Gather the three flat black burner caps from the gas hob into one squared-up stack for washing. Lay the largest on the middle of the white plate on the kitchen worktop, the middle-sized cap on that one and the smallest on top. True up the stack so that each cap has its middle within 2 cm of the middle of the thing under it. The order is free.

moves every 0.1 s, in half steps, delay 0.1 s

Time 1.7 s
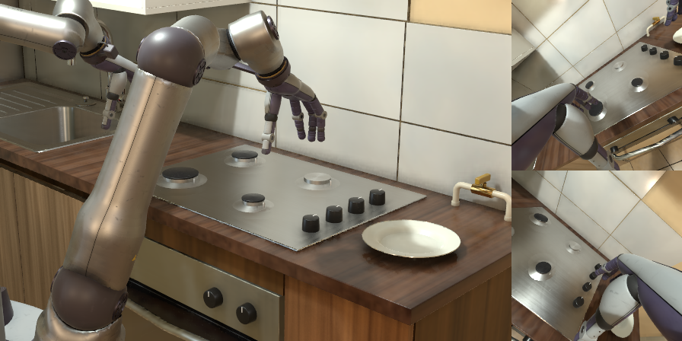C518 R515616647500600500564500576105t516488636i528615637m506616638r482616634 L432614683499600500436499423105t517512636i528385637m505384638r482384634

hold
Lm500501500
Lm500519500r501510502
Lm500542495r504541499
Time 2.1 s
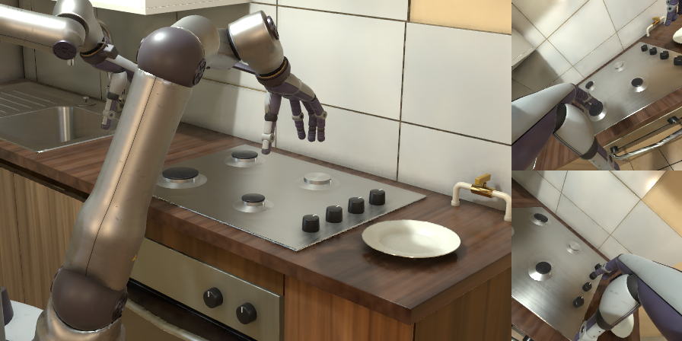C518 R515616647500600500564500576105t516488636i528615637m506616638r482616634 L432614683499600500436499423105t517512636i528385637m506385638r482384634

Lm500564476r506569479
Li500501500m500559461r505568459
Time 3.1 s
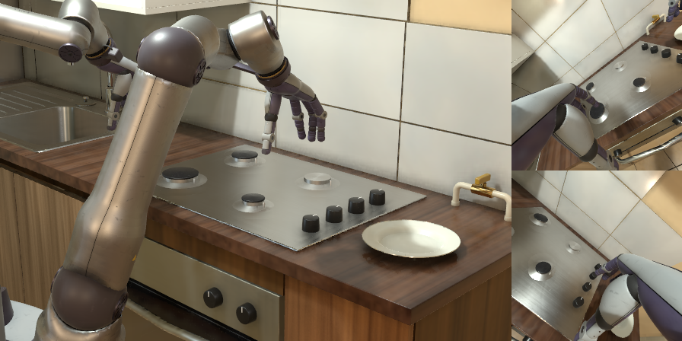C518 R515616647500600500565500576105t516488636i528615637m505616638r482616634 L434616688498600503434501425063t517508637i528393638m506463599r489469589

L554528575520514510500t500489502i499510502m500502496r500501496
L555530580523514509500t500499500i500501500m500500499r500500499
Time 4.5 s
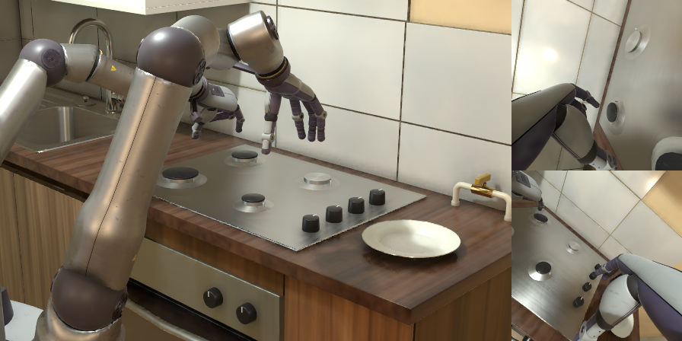C518 R515616647500600500565500576105t516488636i528615637m506616638r482616634 L475640751483579558409511459058t517504637i527394638m506463598r489470588

L548532570526516509500
L545536563520514507500
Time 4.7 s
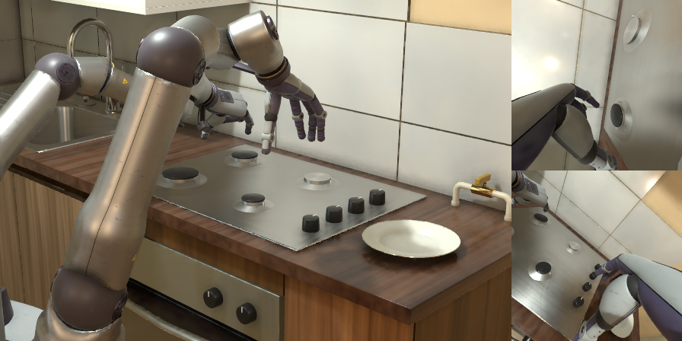C518 R515616647500600500565500576105t516488636i528615637m506616638r482616634 L480643760484573567406510466058t517504637i527394638m506463598r489470588

L540540557514508505500
L533546549
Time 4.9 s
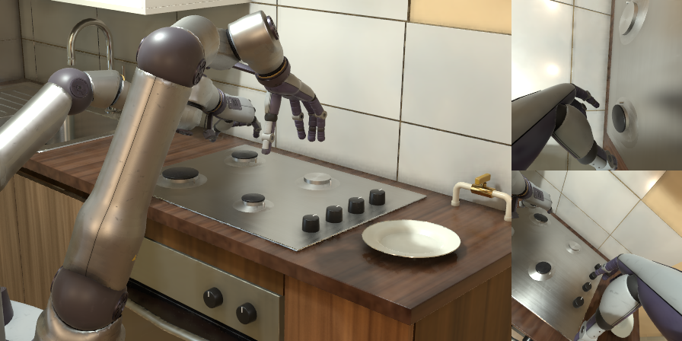C518 R515616647500600500565500576105t516488636i528615637m505616638r482616634 L485647766485568571405510471058t517504637i527394638m505463598r489470588

L526542536
L518536523
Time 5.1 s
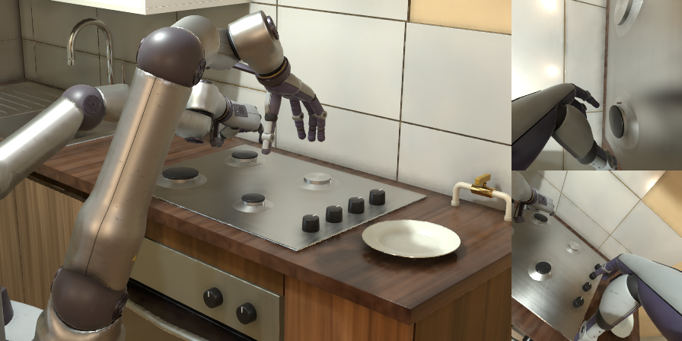C518 R515616647500600500565500576105t516488636i528615637m505616638r482616634 L488652771485567572405509471058t517504637i527394638m505463598r489470588

L512522511
L504508505
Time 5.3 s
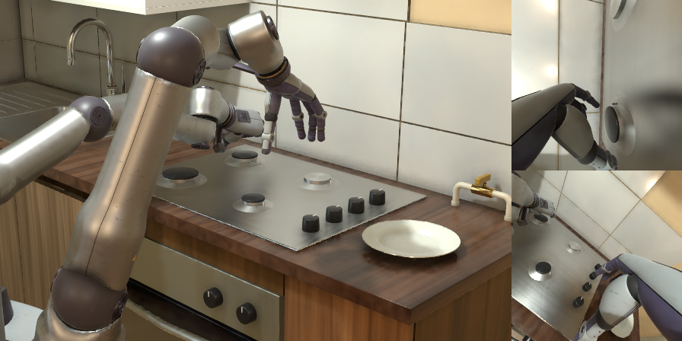C518 R515616647500600500565500576105t516488636i528615637m505616638r482616634 L489656773485567572405509471058t517504637i527394638m506463598r489470588

hold
L500500500
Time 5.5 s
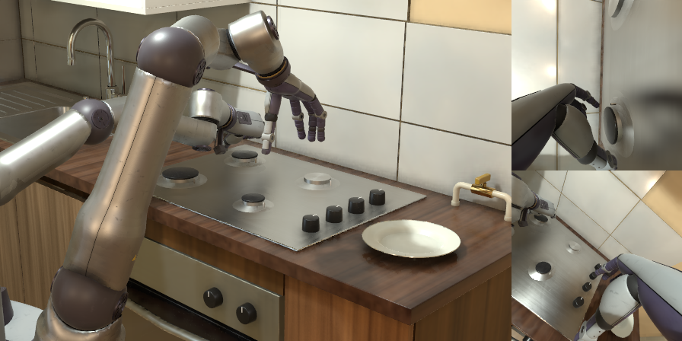C518 R515616647500600500565500576105t516488636i528615637m506616638r482616634 L489656773485567573405510472058t517504637i527394638m505463598r489470588

hold
hold
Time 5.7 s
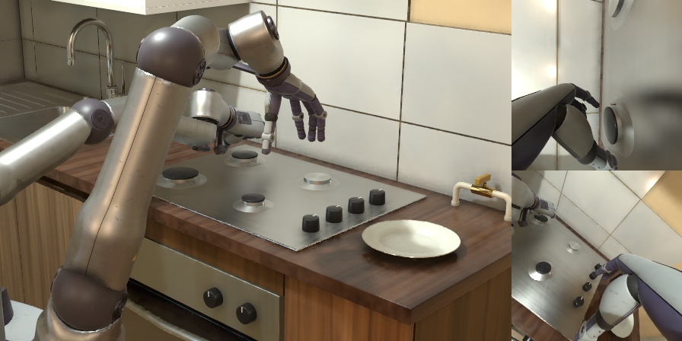C518 R515616647500600500565500576105t516488636i528615637m505616638r482616634 L489656773485567573405510472058t517504637i527394638m505463598r489470588

L500504500
L501508498500502500500
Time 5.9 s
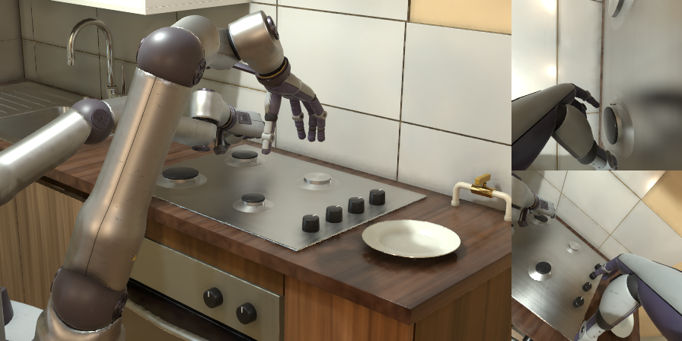C518 R515616647500600500565500576105t516488636i528615637m505616638r482616634 L489656773485567573405510472058t517504637i527394638m505463598r489470588

L501510498
L500510500
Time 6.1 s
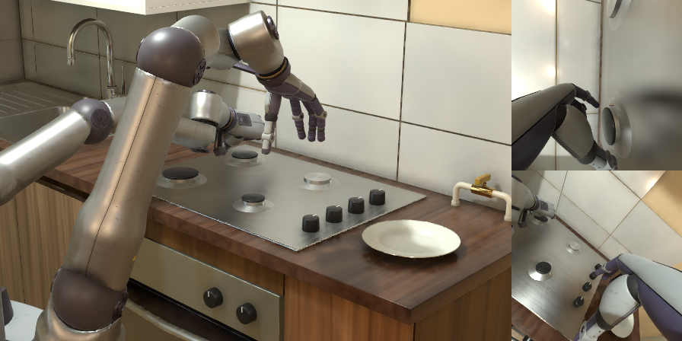C518 R515616647500600500565500576105t516488636i528615637m506616638r482616634 L490657773486567573404510472058t517504637i527394638m505463598r489470588

L500512500
L500512500
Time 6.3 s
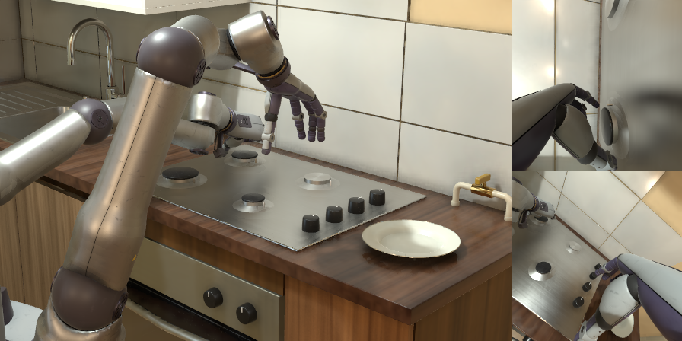C518 R515616647500600500565500576105t516488636i528615637m505616638r482616634 L490659773486567573404510472058t517504637i527394638m505463598r489470588

L501512498
L501512498
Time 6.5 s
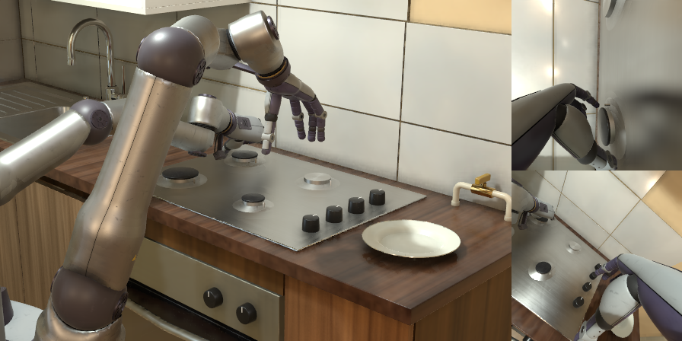C518 R515616647500600500565500576105t516488636i528615637m506616638r482616634 L490660773486567573404510472058t517504637i527394638m505463598r489470588

L501512498
L500510500
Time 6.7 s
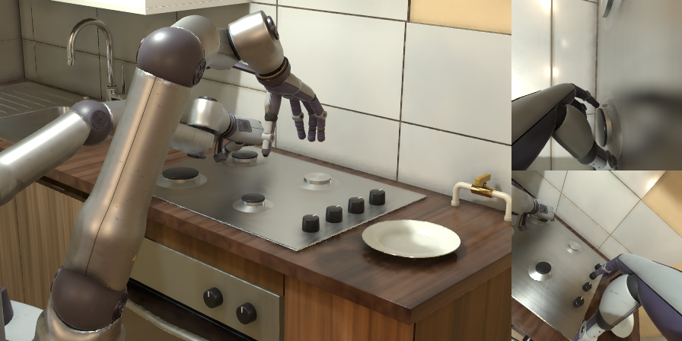C518 R515616647500600500565500576105t516488636i528615637m506616638r482616634 L490661773486567573404510472058t517504637i527394638m506463598r489470588

L500510500
L500500500
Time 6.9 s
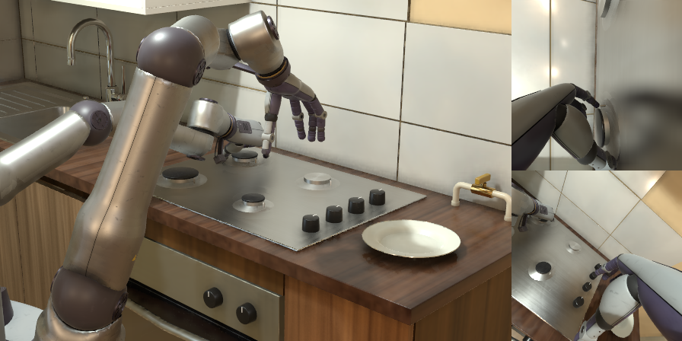C518 R515616647500600500565500576105t516488636i528615637m506616638r482616634 L490662773486567573404510472058t515504636i527394638m506463598r489470588

hold
Lt503500501
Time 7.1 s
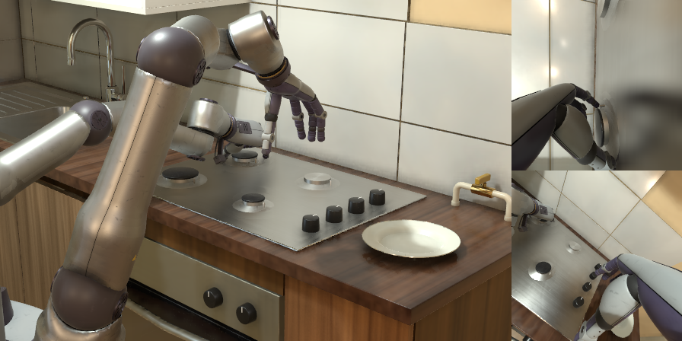C518 R515616647500600500565500576105t516488636i528615637m505616638r482616634 L490662772486567573404510472058t515504637i527394638m505463598r489470588

hold
hold
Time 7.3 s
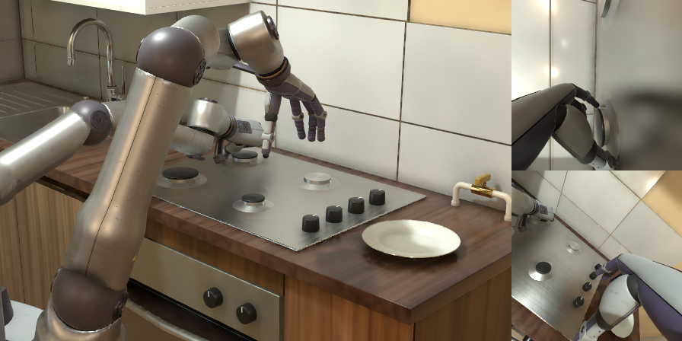C518 R515616647500600500564500576105t516488636i528615637m506616638r482616634 L490662773486567573404510472058t516504637i527394638m505463598r489470588

Lt503500500
Lt502501500
L500496503t501496500i499506500
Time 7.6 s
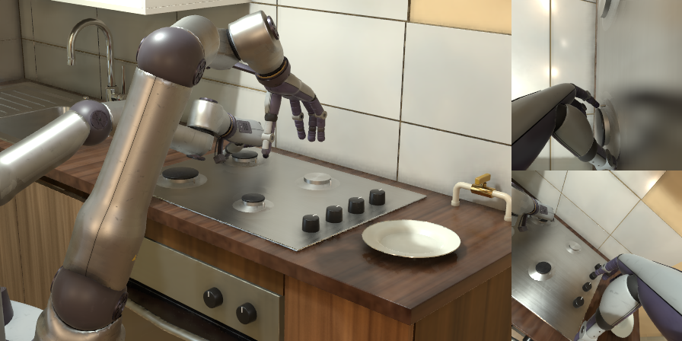C518 R515616647500600500564500576105t516488636i528615637m506616638r482616634 L490662773486567573404510472058t516504637i527394638m506463598r489470588

L502488501t501490500i499511500
L502486501501500498500i499511500
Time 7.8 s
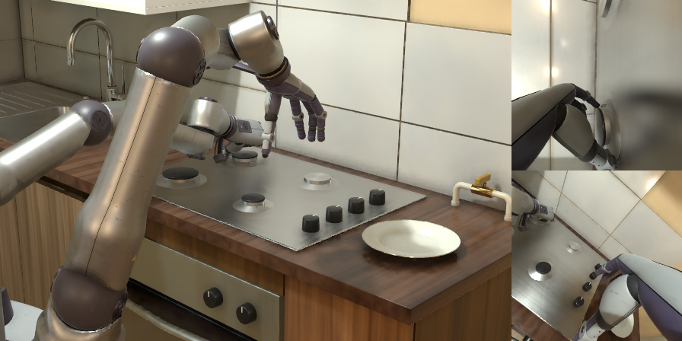C518 R515616647500600500564500576105t516488636i528615637m505616638r482616634 L490661773486567573404510472054t517502637i527398639m506463598r489470588

Lt500491500i499510500
Lt500491500i499511500
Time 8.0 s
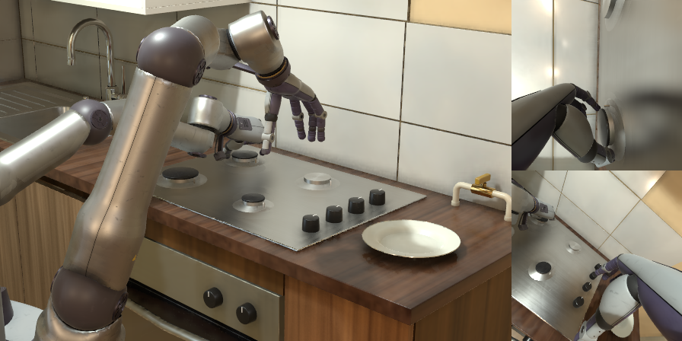C518 R515616647500600500565500576105t516488636i528615637m505616638r482616634 L490660773486567573404510472043t517494637i526405638m505463598r489470588

Lt500491500i500504500
Lt500502500
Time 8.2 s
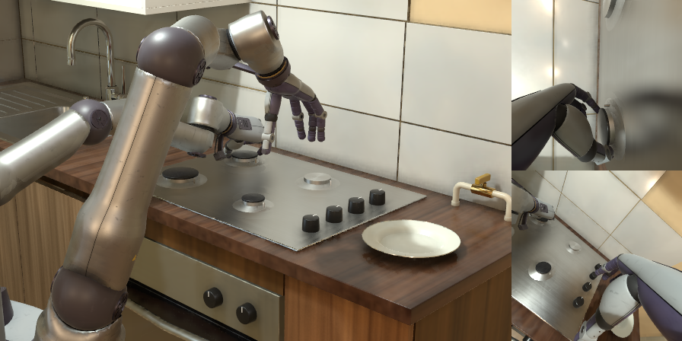C518 R515616647500600500565500576105t516488636i528615637m506616638r482616634 L490660773486567573404510472037t517491637i526410639m506463598r489470588

Lt500500499i500504499m500501499r500500499
Lt500495500i499511499m500502495r500501496
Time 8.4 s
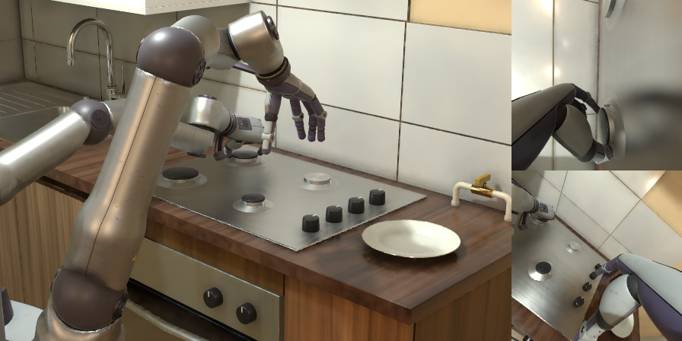C518 R515616647500600500565500576105t516488636i528615637m505616638r482616634 L490660773486567573404510472037t517491637i526410639m506464598r489470588

Lt500488499i499514498r500502495
Lm500502495r500501495
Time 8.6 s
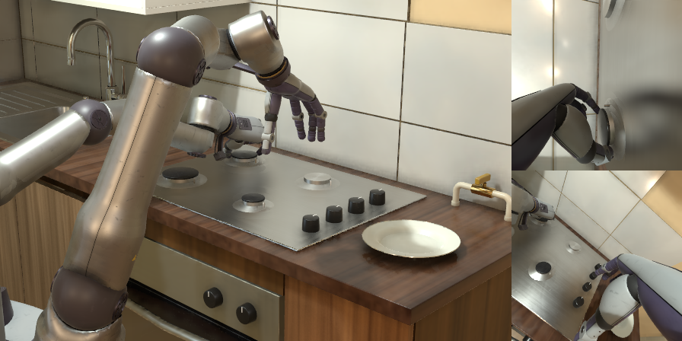C518 R515616647500600500565500576105t516488636i528615637m505616638r482616634 L490660773486567573404510472035t516491637i526413638m506465595r489470586

L498490496t501485499i499513498m500502495r500501495
L493478492m500502495r500501495
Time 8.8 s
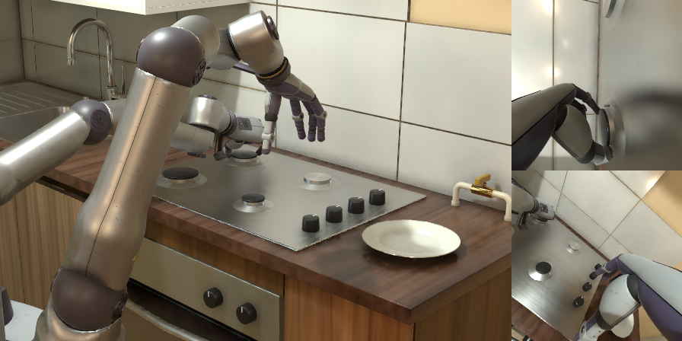C518 R515616647500600500565500576105t516488636i528615637m505616638r482616634 L490660773486567573404510472034t516491637i526413638m506466593r489471583

L480464480m500502495r500501495
L463458463t502486499m500501495r500501495
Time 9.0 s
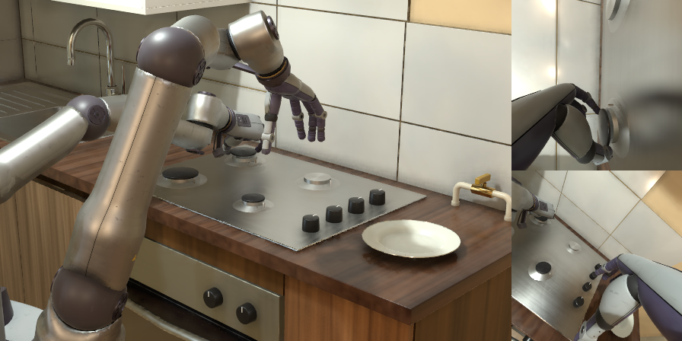C518 R515616647500600500565500576105t516488636i528615637m506616638r482616634 L489657772486567573404510472033t516490637i526413638m505467589r489472580

L444462444m500501495r500501495
L432476430m500501495r500501495
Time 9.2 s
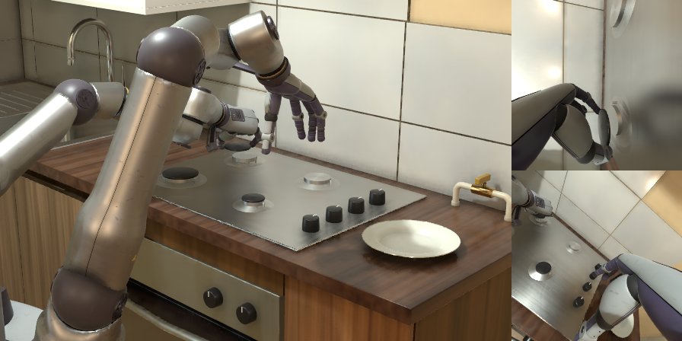C518 R515616647500600500564501576105t516488636i528615637m506616638r482616634 L484652767486566574404511472033t516490637i526413638m506468586r489472576

L425488423m500501495r500500496
L422498420
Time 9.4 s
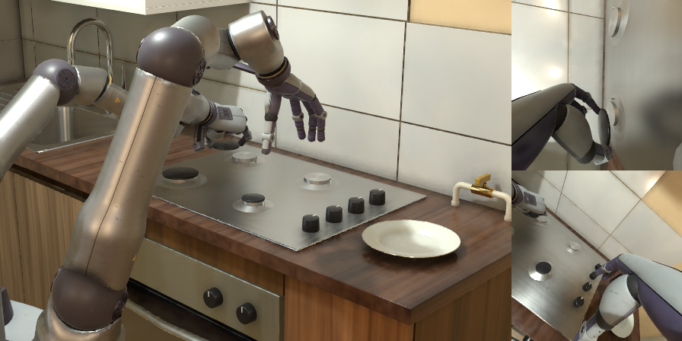C518 R515616647500600500564501576105t516488636i528615637m506616638r482616634 L477649759486566574404511473032t516490637i526413638m505469583r489473573

L422502423m500499497r500499498
L423504426
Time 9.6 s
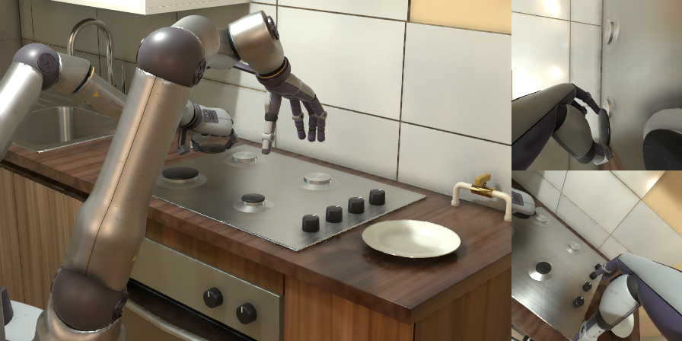C518 R515616647500600500564501576105t516488636i528615637m505616638r482616634 L469649750487566574404511473032t516490637i526413638m505469581r489473572

L432508433
L443512443
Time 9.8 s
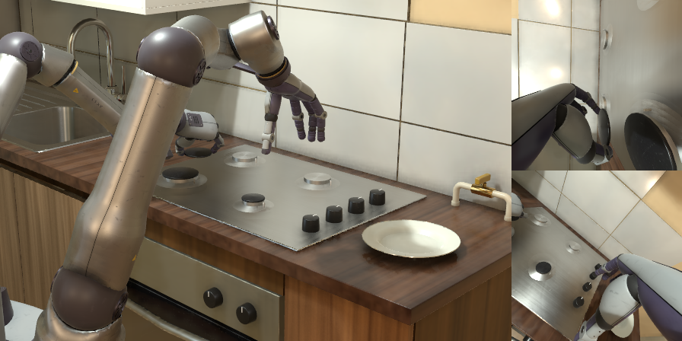C518 R515616647500600500564501576105t516488636i528615637m506616638r482616634 L461650742487566574404511473033t516490637i526413638m506468579r489472571

L458516459
L472522474
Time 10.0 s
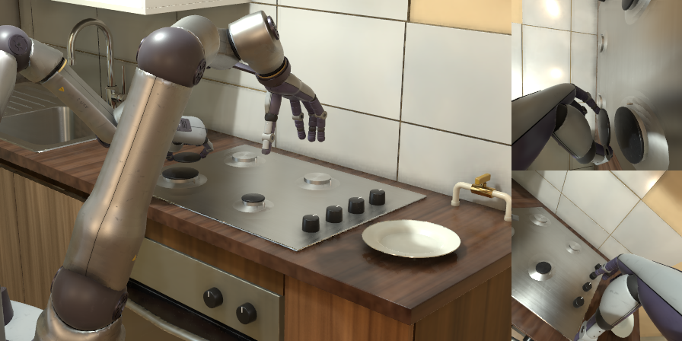C518 R515616647500600500564501576105t516488636i528615637m506616638r482616634 L455651736487566574404511473033t516490637i526413638m506468579r489472571

L487518488
hold
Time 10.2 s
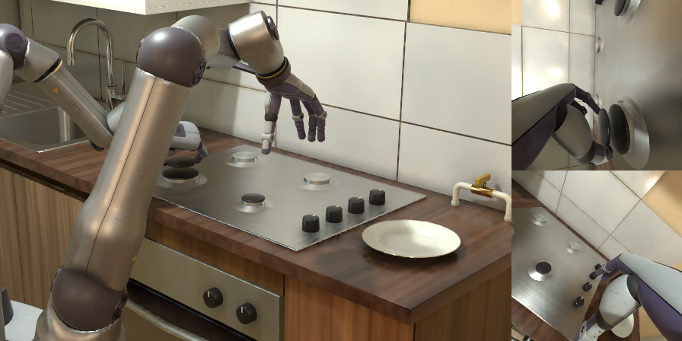C518 R515616647500600500564501576105t516488636i528615637m506616638r482616634 L453653734486567573404511473033t516490637i526413638m505468579r489472571

hold
hold
L500502500
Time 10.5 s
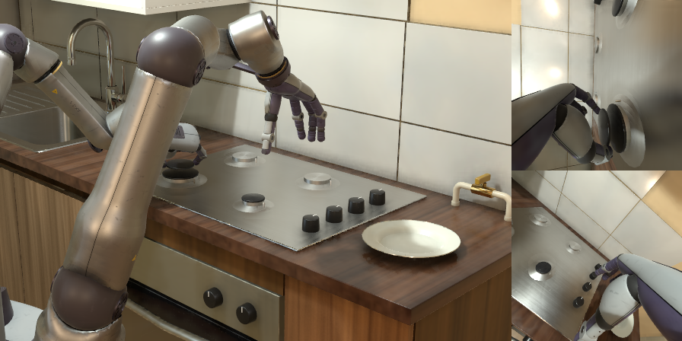C518 R515616647500600500564500576105t516488636i528615637m505616638r482616634 L453654734486567573404510472033t516490637i526413638m506468579r489472571

L500506497
L500510497497500500500
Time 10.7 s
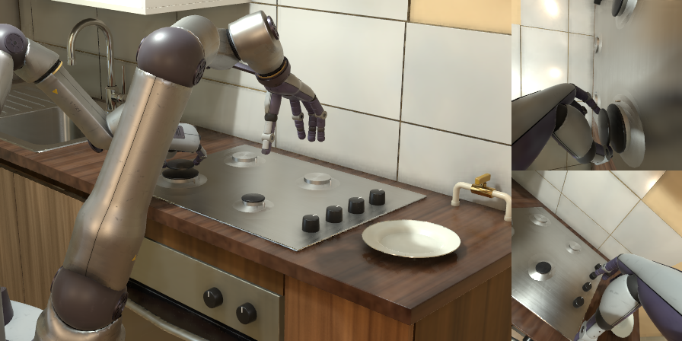C518 R515616647500600500564500576105t516488636i528615637m505616638r482616634 L453654734486567573404510472033t516490637i526413638m506468579r489472571

L500510500
L500510500
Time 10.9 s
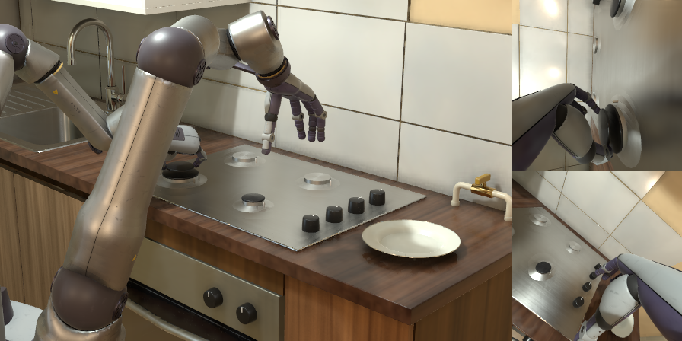C518 R515616647500600500565500576105t516488636i528615637m505616638r482616634 L453655733486568572404510472033t516490637i526413638m506468579r489472571

L500510500t503486499i499514498m500500499
L500510500
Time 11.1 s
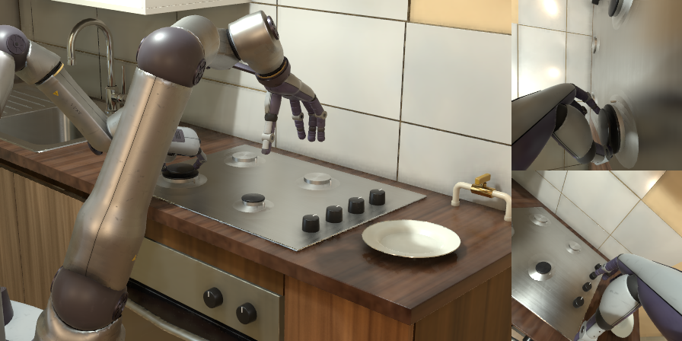C518 R515616647500600500564500576105t516488636i528615637m506616638r482616634 L453656733486568572404510472033t516490637i526413638m506468579r489472571

L500512500
L500500500
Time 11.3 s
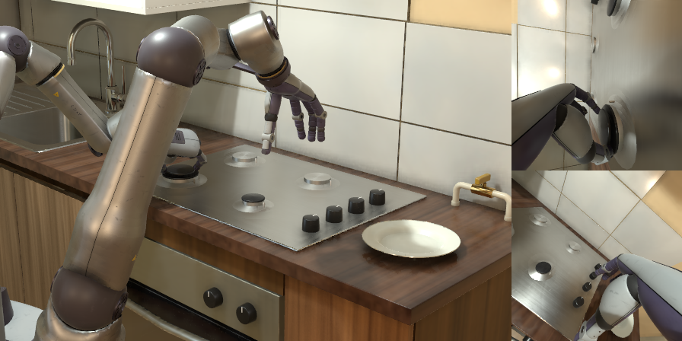C518 R515616647500600500565500576105t516488636i528615637m506616638r482616634 L453657734486567573404510472033t516490637i526413638m506468578r489472571

hold
hold
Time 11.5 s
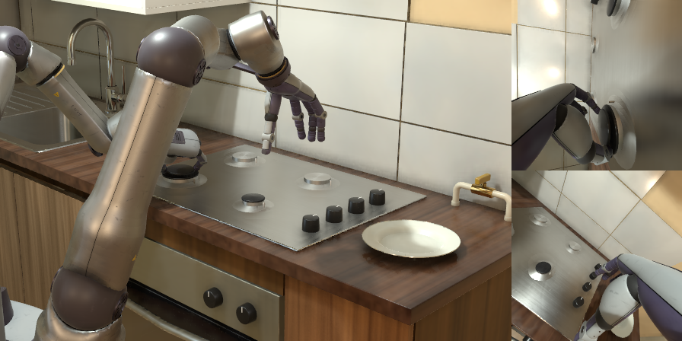C518 R515616647500600500564500576105t516488636i528615637m506616638r482616634 L453657733486568572404510472033t516490637i526413638m505468578r489472571

L500500500
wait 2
L500498500t503490500i499510499
Lt501497500i500503500
L500498500t500501500i500499500
